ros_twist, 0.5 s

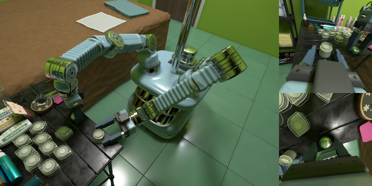R 682 -88 23, 0 0 -100, -21 -98 0, 58. L 674 61 17, 92 -37 -14, -37 -93 0, 62. Camera 863 337 577, -58 -39 -71, -62 78 8

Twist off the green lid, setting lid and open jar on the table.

right_twist: {linear: {x: -0.110, y: -0.041, z: 0.134}, angular: {x: 0.00, y: 0.00, z: 0.00}}
right_gripper: {position: 0.058}
left_twist: {linear: {x: -0.146, y: 0.058, z: 0.096}, angular: {x: 0.00, y: 0.00, z: 0.00}}
left_gripper: {position: 0.062}
